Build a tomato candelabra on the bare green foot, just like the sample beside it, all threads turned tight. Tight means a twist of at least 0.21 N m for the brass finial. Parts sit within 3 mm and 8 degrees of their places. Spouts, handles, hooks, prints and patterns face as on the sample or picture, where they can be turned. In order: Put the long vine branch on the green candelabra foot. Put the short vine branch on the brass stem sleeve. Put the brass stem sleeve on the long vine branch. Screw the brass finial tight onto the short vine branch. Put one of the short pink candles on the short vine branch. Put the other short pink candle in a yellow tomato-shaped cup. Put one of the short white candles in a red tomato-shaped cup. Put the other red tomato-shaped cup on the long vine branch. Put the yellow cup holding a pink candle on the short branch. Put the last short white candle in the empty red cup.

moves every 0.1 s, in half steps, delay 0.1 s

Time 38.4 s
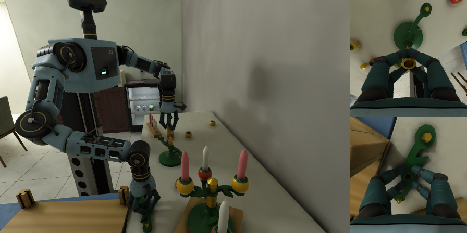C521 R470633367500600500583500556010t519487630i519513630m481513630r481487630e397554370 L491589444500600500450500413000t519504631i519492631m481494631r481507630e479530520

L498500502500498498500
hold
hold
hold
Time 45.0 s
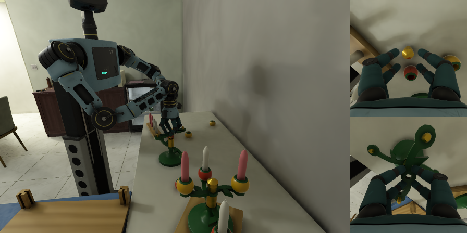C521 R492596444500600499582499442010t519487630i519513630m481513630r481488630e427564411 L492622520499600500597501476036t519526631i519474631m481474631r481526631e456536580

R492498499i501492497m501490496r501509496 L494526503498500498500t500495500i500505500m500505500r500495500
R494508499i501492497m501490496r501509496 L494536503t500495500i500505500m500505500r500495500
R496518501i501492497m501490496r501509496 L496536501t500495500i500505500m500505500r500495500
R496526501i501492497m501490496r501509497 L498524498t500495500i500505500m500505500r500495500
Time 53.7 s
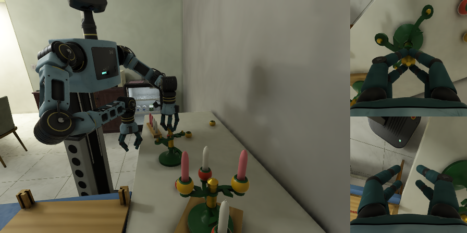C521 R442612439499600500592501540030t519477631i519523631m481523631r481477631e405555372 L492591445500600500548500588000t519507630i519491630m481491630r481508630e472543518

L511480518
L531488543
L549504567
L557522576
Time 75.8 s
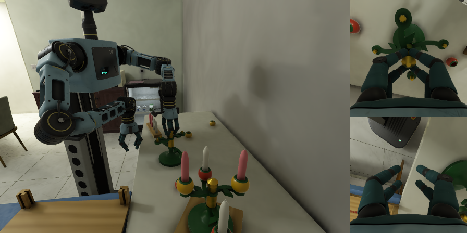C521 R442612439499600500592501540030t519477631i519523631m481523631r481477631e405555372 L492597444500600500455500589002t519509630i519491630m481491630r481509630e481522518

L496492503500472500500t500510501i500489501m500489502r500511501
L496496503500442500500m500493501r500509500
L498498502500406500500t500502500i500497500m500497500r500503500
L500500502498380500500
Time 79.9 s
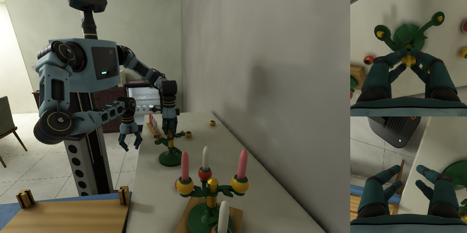C521 R442612439499600500592501540030t519477631i519523631m481523631r481477631e405555372 L492596444500600499524501597004t519510631i519490632m481488631r481512631e471544518

L498504502500556500500t500495498i500508497m500505498r500493498
L498504502500592498500t500489496i500517493m500512494r500484494
L498504502500616498500t500486494i500521490m500516492r500480491
L498504502500632498500t500487494i500520489m500517491r500479490
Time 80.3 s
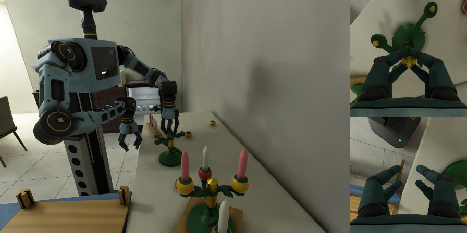C521 R442612439499600500592501540030t519477631i519523631m481523631r481477631e405555372 L492597444500600499557500582000t519508630i519493631m481491630r481510631e472542519

L498504502500636500500t499488494i500521488m500519490r500478488
L498504502500638500500t499487493i500522487m500519489r500478487
L500504502500638500500t499488494m500518490r500478488
L500502502500638498500
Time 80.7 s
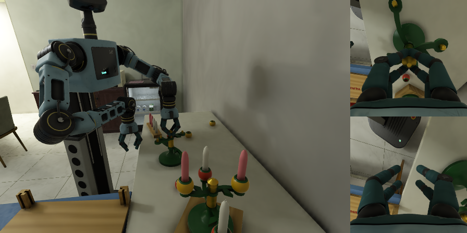C521 R442612439499600500592501540030t519477631i519523631m481523631r481477631e405555372 L491597444500600499599500516000t520506629i519494630m481493629r481508630e475538519

L498502502500638498500
L498502500500638498500
L500502500500638500500e506486497
L498502500500638500500
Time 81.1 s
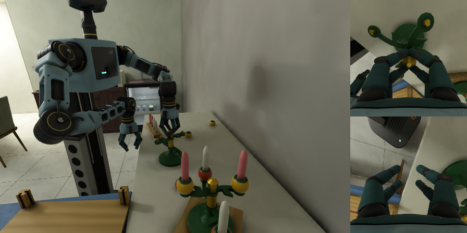C521 R442612439499600500592501540030t519477631i519523631m481523631r481477631e405555372 L492597445500600499579499439000t520506629i519494630m481493629r481508630e477534520

L498502500500640498500
L498502500500640498500
L498502500500638500500
L498502498500638500500
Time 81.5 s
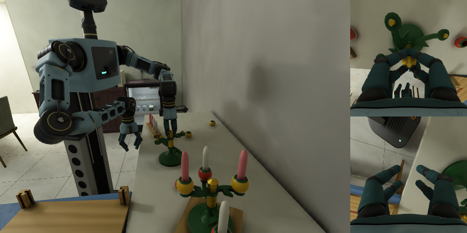C521 R442612439499600500592501540030t519477631i519523631m481523631r481477631e405555373 L492597445500600500508500400000t520506629i519494630m481493629r481508630e478531519

L498502500500638500500
L496502501500640500500
L496502501500638500500
L496502501500638500500
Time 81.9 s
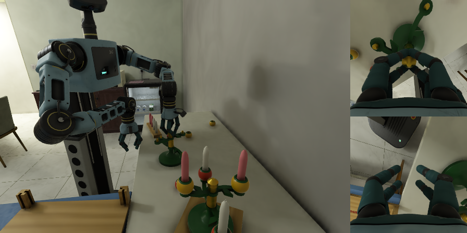C521 R442612439499600500592501540030t519477631i519523631m481523631r481477631e405555373 L492597445500600500432500426000t520506629i519494630m481493629r481508630e479528519

L496502501500636500500
L496502501500622500500
L496502501500598500500
L494502501500562500500
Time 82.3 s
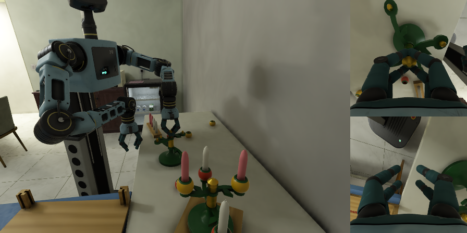C521 R442612439499600500592501540030t519477631i519523631m481523631r481477631e405555372 L492597445500600500400500494000t520505629i519493630m481495628r481508630e480525519

hold
hold
hold
hold
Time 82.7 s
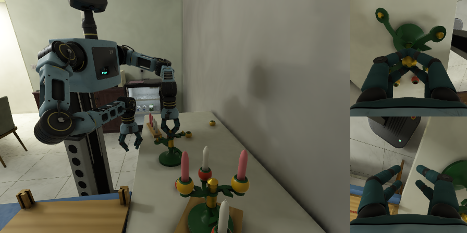C521 R442612439499600500592501540030t519477631i519523631m481523631r481477631e405555372 L492597445500600499401500513000t520503628i519492631m481496628r481508630e480525519

L494502501500526500500
L494502501500550500500
L494502501500568500500
L494500499500570500500t499491495i500525486
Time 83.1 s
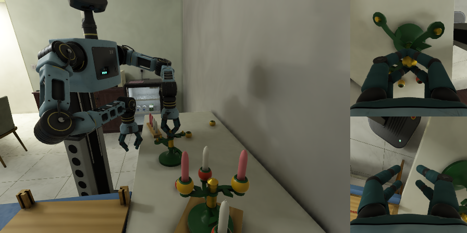C521 R442612439499600500592501540030t519477631i519523631m481523631r481477631e405555372 L492597445500600499404501529000t519502628i519492631m481498627r481508630e480524519

L494500499500550500500
L494500501500528500500
Lm500512493r500478488
hold
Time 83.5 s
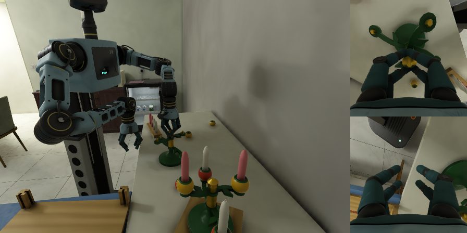C521 R442612439499600500592501540030t519477631i519523631m481523631r481477631e405555372 L492597444500600499415501553000t520502628i519491631m481499626r481509630e480524518

Lt499503504i500499501m500496505r500497501
L494500501500506500500
L494500501500526500500m500497504r500495500
L494502501500548500500t498501500i500509496m500499500r500491496
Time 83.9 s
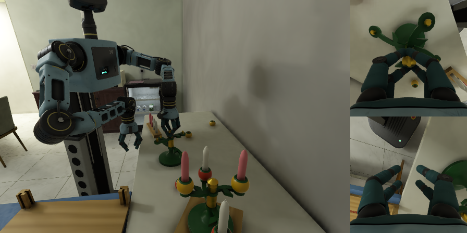C521 R442612439499600500592501540030t519477631i519523631m481523631r481477631e405555372 L492597445501600499417501555000t521501630i519488632m481499629r481511633e480523518

L496504499500566500500t498495496i500519491m500508495r500482490
L496502501500568500500t498489493i500527486m500516490r500474485
L498500500500550500500t498488493i500527485m500518489r500473484
Lr500473485
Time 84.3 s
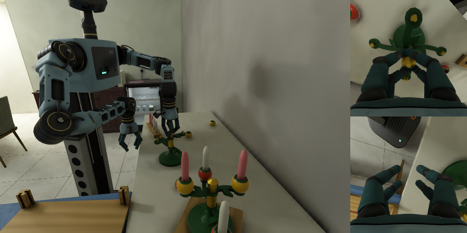C521 R442612439499600500592501540030t519477631i519523631m481523631r481477631e405555372 L492598445500600499441501581000t520500628i519490632m481501628r481510632e481523518

Lm500515491
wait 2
L496498503
L496496503t500497497i500518490m500507495r500481490
Lt500510501i500503497m500492501r500497496
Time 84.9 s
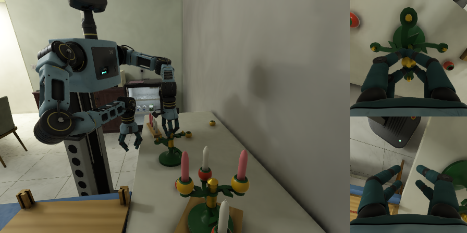C521 R442612439499600500592501540030t519477631i519523631m481523631r481477631e405555372 L492598444500600499447501585000t519500628i519490632m481501628r481510632e481522518

L498492500t500519503i500491499m500481503r500509499
L498480500t499518503i500489500m500480503r500510499
L498464502t499515502i500489500m500481503r500509500
L503434506500496500500t500506500i500494500m500488501
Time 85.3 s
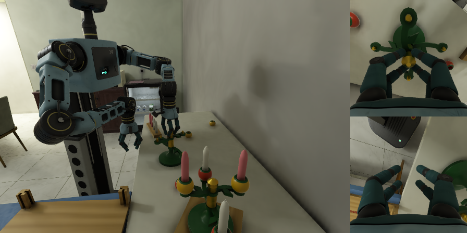C521 R442612439499600500592501540030t519477631i519523631m481523631r481477631e405555372 L492596444500600499447501585015t519516631i519484631m481488630r481516631e481522518

L514410510500490500500t500501500i500498500m500496501
L538402524500484500500m500501500
L565412538500480500500
L588446552500476500500i500501500
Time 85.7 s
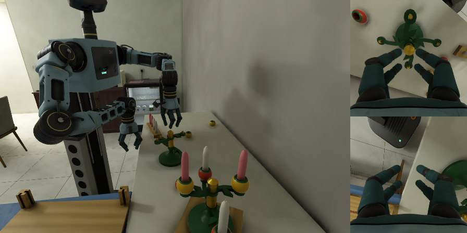C521 R442612439499600500592501540030t519477631i519523631m481523631r481477631e405555372 L494583446500600499443501582026t519521631i519479631m481478631r481521631e483516521

L600480565500474500500m500501500
L596506581500476500500
L585516598500476500500
L565520613502480500500
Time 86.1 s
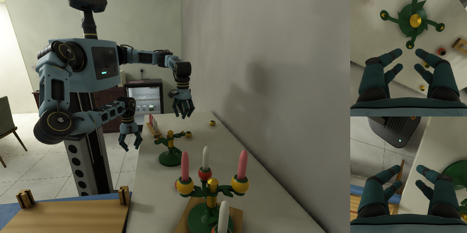C521 R442612439499600500592501540030t519477631i519523631m481523631r481477631e405555372 L510577456500600499432501573025t519521631i519480631m481480631r481521631e484513528

L546520622502480500500
L529520625502484500500
L517518619500486500500
L509514594500490500500
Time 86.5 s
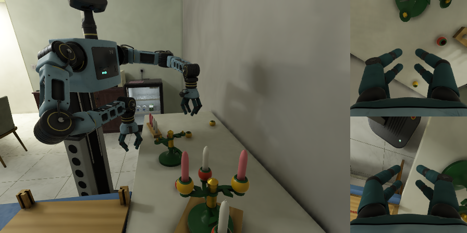C521 R442612439499600500592501540030t519477631i519523631m481523631r481477631e405555372 L520581475500600499423501564025t519521631i519480631m481480631r481521631e484514542

L503508566
L500504535
hold
hold
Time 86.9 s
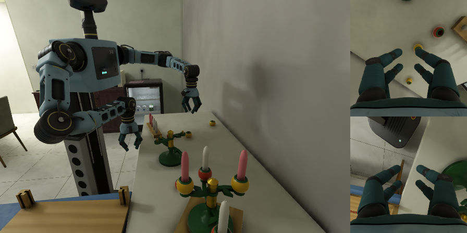C521 R442612439499600500592501540030t519477631i519523631m481523631r481477631e405555372 L522583489500600499421501561025t519521631i519480631m481480631r481521631e481514553

hold
hold
L498498500
hold
hold
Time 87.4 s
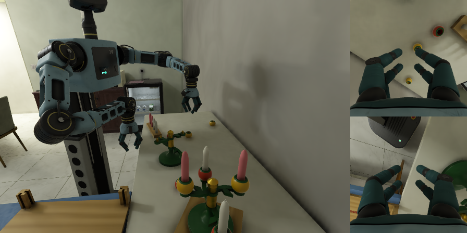C521 R442612439499600500592501540030t519477631i519523631m481523631r481477631e405555372 L522583489500600499421500561025t519521631i519480631m481480631r481521631e481514553

L498498498
hold
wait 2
B500501501
B499507510
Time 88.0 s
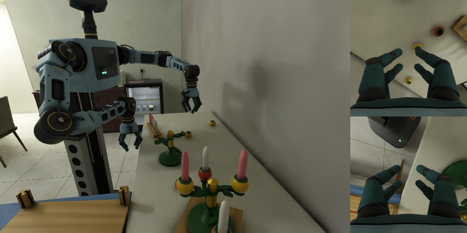C521 R442612439499600500592501540030t519477631i519523631m481523631r481477631e405555372 L522583489500600499421500561025t519521631i519480631m481480631r481521631e481514553

B497517525
B494529544
B492539558
B491545566
